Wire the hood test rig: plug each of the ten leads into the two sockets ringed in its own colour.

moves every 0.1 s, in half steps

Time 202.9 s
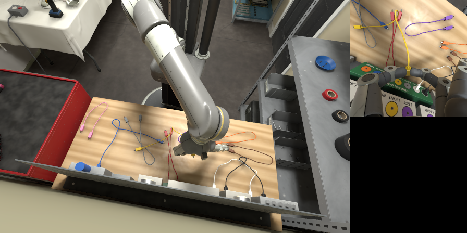C563 R518665303499600504596500527006t500484657i530622659m500513660r470626655e473579386

R472474498
R460458497500502500500
R451450497500504500500
R449444498
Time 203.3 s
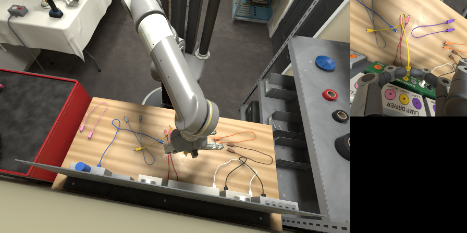C563 R509655302500600503597500526006t500484657i530622659m500513660r470626655e472577391

R449444498501502502500
R449444496501504502500
R451444497
R451442497500502500500
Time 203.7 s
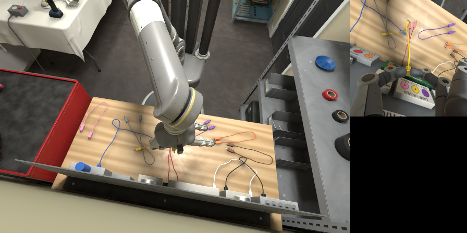C563 R498642301500600503597500524006t500484657i530622659m500513660r470626655e472575394

R454440499500502500500
R458440498501504502500
R460440497
R460438499500502500500
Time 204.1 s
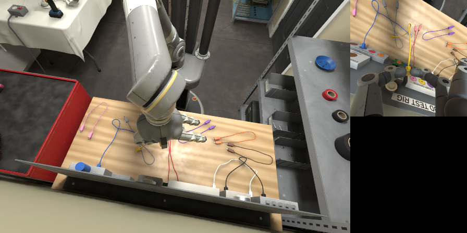C563 R488628301499600502598500522006t500484657i530622659m500513660r470626655e472574396

R463434500
R468432503498502501500
R474432503498504501500
R478430509
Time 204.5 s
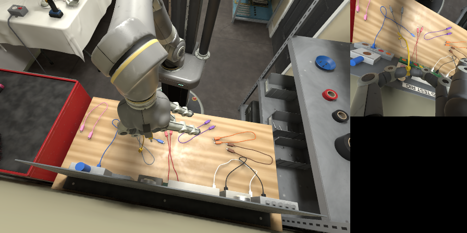C563 R481613302500600501598500520006t500484657i530622659m500513660r470626655e473574395

R485432513501504502500
R499438525502506501500
R517446537502508501500
R534464546504508501500e514482527
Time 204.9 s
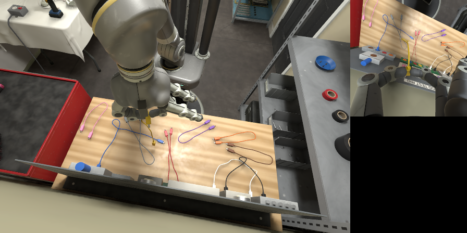C563 R482600308500600501599500515006t500484657i530622659m500513660r470626655e477573395

R547486553507508502500e514478540
R551498554507508502500e522478546
R555502553506508500500
R555504553506508500500
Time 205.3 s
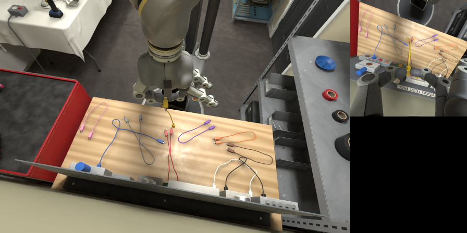C563 R494599320499600506600500509006t500484657i530622659m500513660r470626655e481568405

R552506551504508501500
R554508551504508499500
R552508550506508498500
R541506542506506498500
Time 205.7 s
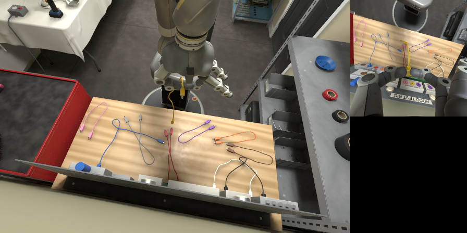C563 R506601331499600509600500503006t500484657i530622659m500513660r470626655e488564415

R532504530504504499500
R517502516
hold
hold
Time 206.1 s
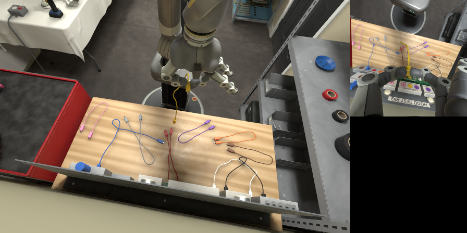C563 R509602334500599510600500502006t500484657i530622659m500513660r470626655e491563419

hold
hold
hold
hold
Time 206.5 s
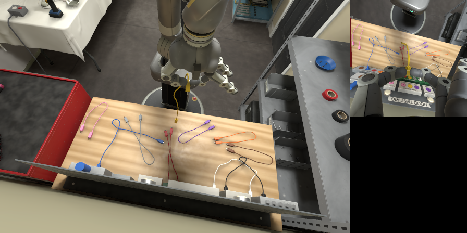C563 R509602334500599510600500502006t500484657i530622659m500513660r470626655e491563419

hold
hold
hold
hold
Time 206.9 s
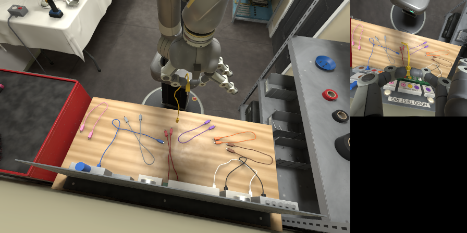C563 R509602334500599510600500502006t500484657i530622659m500513660r470626655e491563419

hold
hold
hold
hold
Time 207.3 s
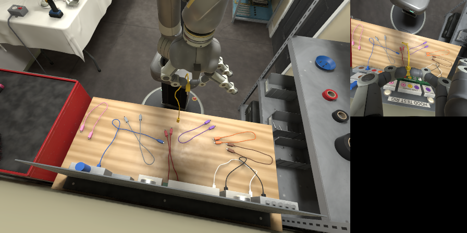C563 R509602334500599510600500502006t500484657i530622659m500513660r470626655e491563419

hold
hold
hold
hold
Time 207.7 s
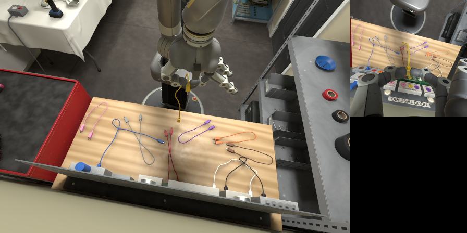C563 R509602334500599510600500502006t500484657i530622659m500513660r470626655e491563419

hold
hold
hold
hold
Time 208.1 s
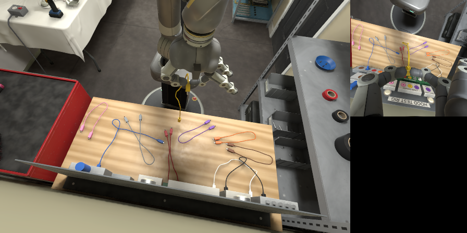C563 R509602334500599510600500502006t500484657i530622659m500513660r470626655e491563419

hold
hold
hold
hold
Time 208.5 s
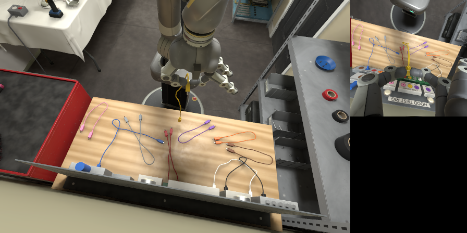C563 R509602334500599510600500502006t500484657i530622659m500513660r470626655e491563419

hold
hold
hold
hold
R501504518502502501500
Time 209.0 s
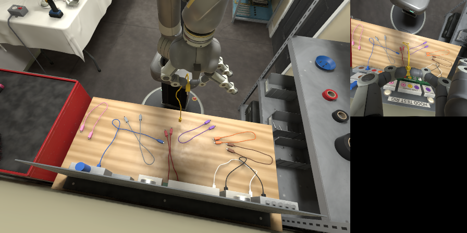C563 R509602334500599510600500502006t500484657i530622659m500513660r470626655e491563419

R502512537504502501500
R507524552504500501500
R507538552506500500500
R507552523506502500500
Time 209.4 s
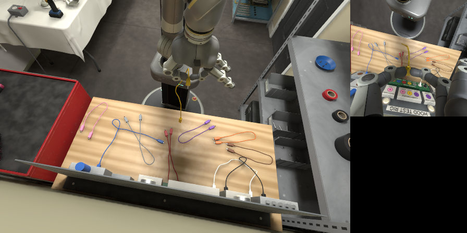C563 R510607344499599514600500501006t500484657i530622659m500513660r470626655e498562429

R504560486
R506558457502502499500
R509546443499504498500
R510538435496506499500
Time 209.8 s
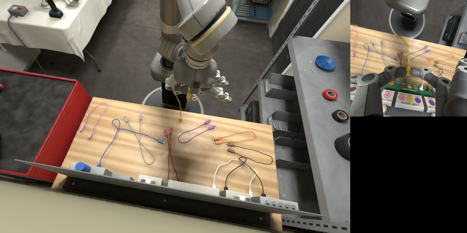C563 R511619337500599516600500499006t500484657i530622659m500513660r470626655e493563422

R509536431494506500500
R512538434492504500500
R513542438487504499500e476514459
R511548445483504499500
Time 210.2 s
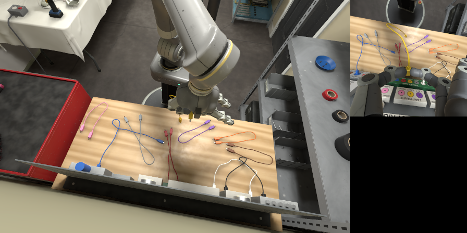C563 R514628322500599511600501495006t500484657i530622659m500513660r470626655e486566409

R509554452481504499500
R511558457477504500500
R512564463475504499500
R510566470473502500500
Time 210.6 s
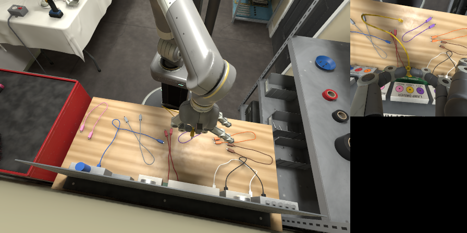C563 R516642312500600497600500492006t500484657i530622659m500513660r470626655e485567408

R509568472471502500500
R510570476471502500500
R508570479471502500500
R505570476471502500500
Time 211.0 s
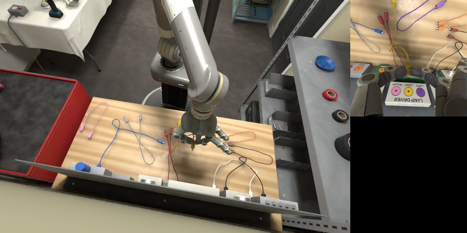C563 R518658306499597477599499490006t500484657i530622659m500513660r470626655e488565413

R505570474471502502500
R505568467475500501500
R504566463477500500500
R500564458481502499500
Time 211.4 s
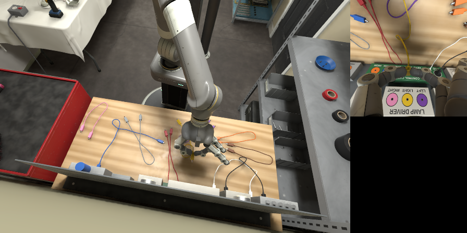C563 R519673299498592460599498489006t500484657i530622659m500513660r470626655e487566409

R499558452484500501500
R497554447488500501500
R495550445490500501500
R494538450
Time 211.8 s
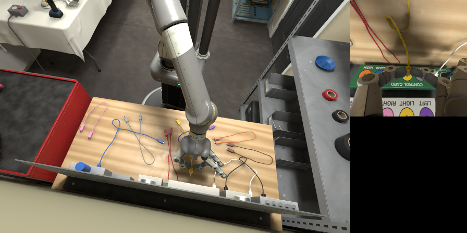C563 R519685288497588452599497488006t500484657i530622659m500513660r470626655e486571396

R493524462
R496512478496500501500
hold
hold
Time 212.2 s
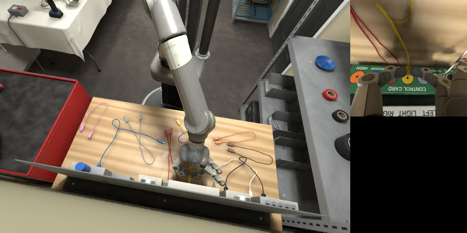C563 R518689283497587451599497488006t500484657i530622659m500513660r470626655e486574391

hold
hold
hold
hold
R498498492
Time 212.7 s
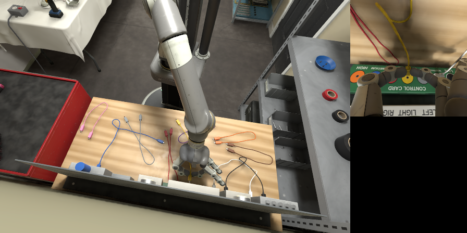C563 R518689283497587450599497488006t500484657i530622659m500513660r470626655e486574391

R497496484
R499498482
R499500484
R498500486
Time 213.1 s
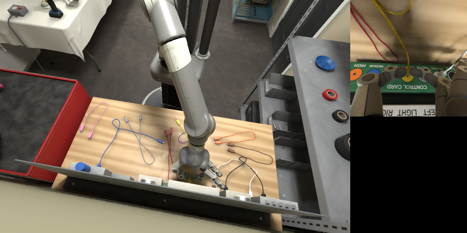C563 R518689279497587450599497488006t500484657i530622659m500513660r470626655e485575389

R497500488
R497500490
R499500490
R498500486
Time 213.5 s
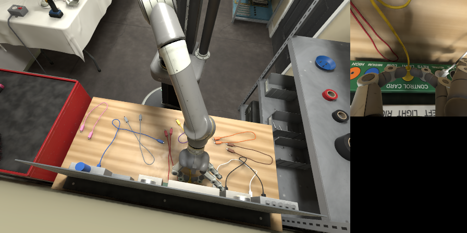C563 R518689277497587451599497488006t500484657i530622659m500513660r470626655e485576387

R496500485
R496500485
R495502483e488508489
R494502481i500503498
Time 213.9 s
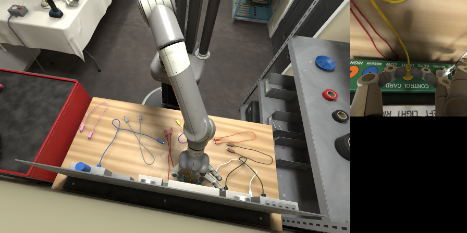C563 R518689276497587450599497489006t500484657i530622659m500513660r470627655e484577386

R494504479
R496504478r500499501
R494504481499502498500i500501500
R496504487i500498502
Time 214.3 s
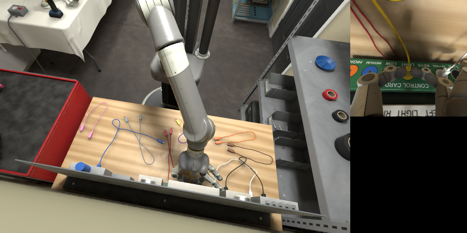C563 R517689275498587450599497490006t500484657i530625657m500513659r470626655e483578385

R496502495i500498502r500499501
R498502501
R500500506
hold
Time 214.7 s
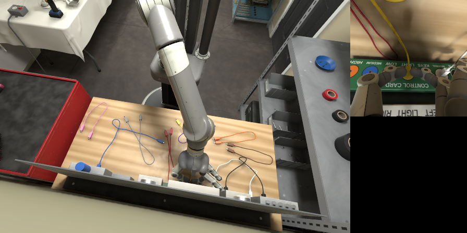C563 R517689276497586450599497489006t500484658i530621660m500513660r470626655e483577386

Ri500503497r500500499
hold
hold
Rt500493501i500505496m500508500r500501500
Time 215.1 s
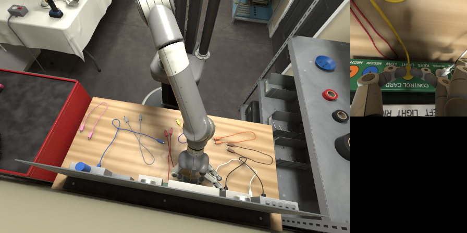C563 R518689276498587450599497489005t500484658i530621660m500513660r470626655e483577386

Rt500491501m500511500r500502499
Rt500490501i500504496m500512500r500500501
R499500502i500501499r500496504
Rt500499500m500501501r500497503
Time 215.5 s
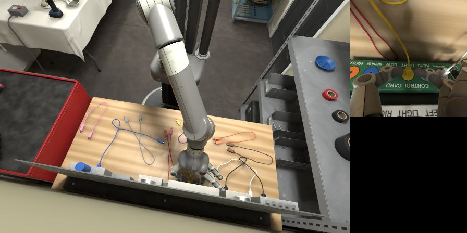C563 R517689276497587450599496489024t500475658i530625657m500523660r470627655e483577387

Rm500498500
Rt500502500m500497500r500502498
Rt500502500
Rr500499500
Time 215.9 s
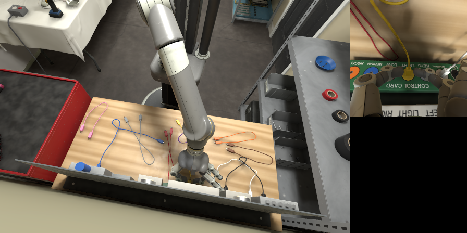C563 R517689276497587450599496489021t500477658i530625657m500521660r470626656e483577387

hold
Rr500502498
R501492510
R502478529500504500500
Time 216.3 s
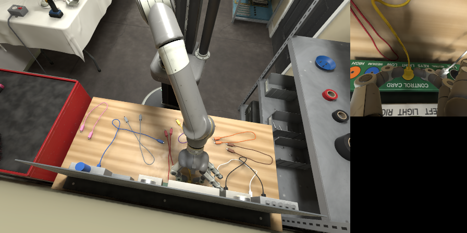C563 R517688278497587450599496488020t500477658i530625657m500521660r470624657e483576388

R500464552500512500500r500502498
R493454575502524499500
R480458581502538501500
R470470575504550501500
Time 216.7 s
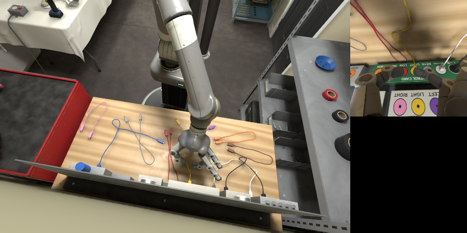C563 R514679294487587452594496467020t500477658i530625657m500521660r470623658e489568403

R462486563504558499500
R457496552504562499500
R456502542504562499500
R454508534504562499500
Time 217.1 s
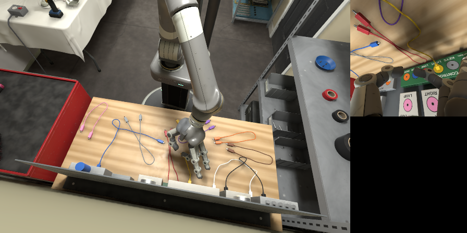C563 R505678305469588464570496428020t500477658i530625657m500521660r470623658e493566408

R453510532504560499500
R455510532504560499500
R456512534504560499500
R455512532502560499500
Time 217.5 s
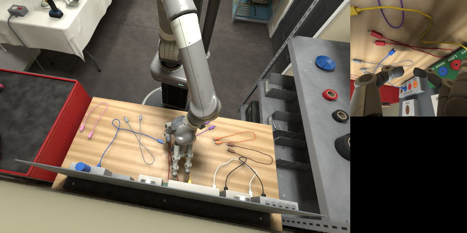C563 R494680313458589483530496405020t500477658i530625657m500521660r470623658e493567404

R456510534502560499500
R456512536502560499500
R457512538500560500500
R457512538500558500500
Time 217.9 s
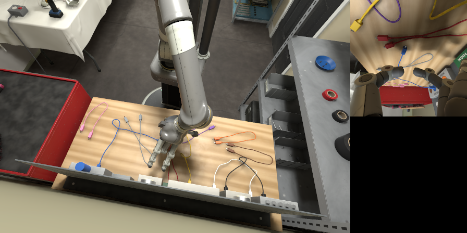C563 R485683321456590504484496401020t500477658i530625657m500521660r470623658e492569400

R457512539500558500500e481508485
R457512539501560498500
R457510539501560498500
R458512541500558500500
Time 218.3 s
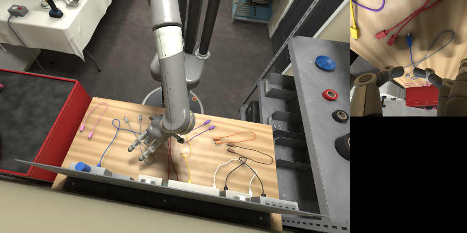C563 R475685330463590523441497419020t500477658i530625657m500521660r470623658e488570397

R458512543501558502500
R458512543502560499500
R460512543502560499500
R458514543500558500500
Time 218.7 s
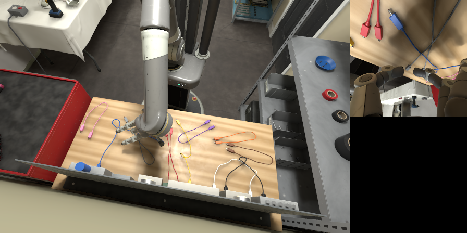C563 R467688340477590538411497454020t500477658i530625657m500521660r470623658e484571397

R458516543500558500500
R458518543500558500500
R463520538500552500500
R471522529500540500500
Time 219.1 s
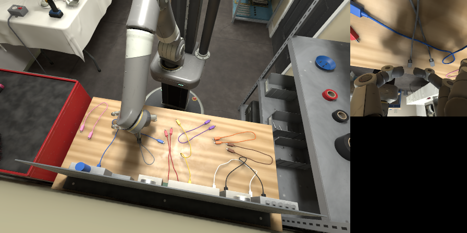C563 R458692349494590543400497494020t500477658i530625657m500521660r470623658e479572397

R483518520500526500500
hold
hold
hold
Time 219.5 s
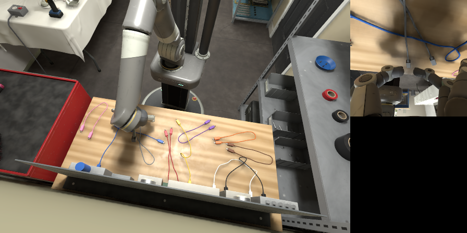C563 R457694351498590544400497502020t500477658i530625657m500521660r470623658e477572397

hold
hold
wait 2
R499508502502498501500
R499516504502494501500
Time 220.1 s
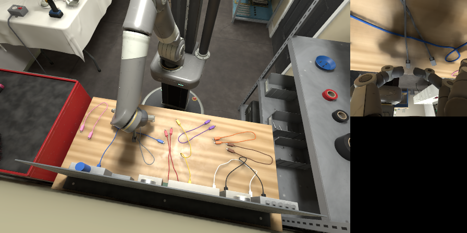C563 R457695351497589545400496500020t500477658i530625657m500521660r470623658e477572397

R500522506502490499500
R500526508502490499500
R500524506502494501500
R499520504502496501500
